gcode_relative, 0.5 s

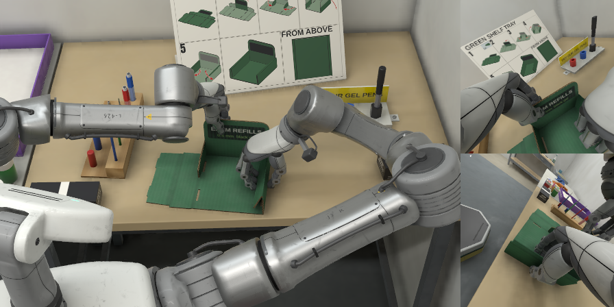R 445 -436 22, -1 -4 -100, 41 91 -4, 21, tips 16 37 133, 25 73 135, 7 74 135, -11 73 131. L 566 -372 95, -6 -18 -98, -89 45 -3, 0, tips 18 -45 133, 25 -58 136, 7 -57 135, -12 -56 131. Base. Camera -530 -152 1107, 70 -15 -70, -24 -97 -3

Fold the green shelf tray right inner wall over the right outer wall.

T1 G91 G1 X0.0 Y0.0 Z0.0 A0.0 B0.0 C0.0 S1.1
T1 M100 (thumb) 4.2 18.3 -3.2
T1 M100 (index) 1.0 -3.3 1.3
T1 M100 (middle) 0.1 -6.9 1.2
T1 M100 (ring) -1.1 -11.1 -1.2
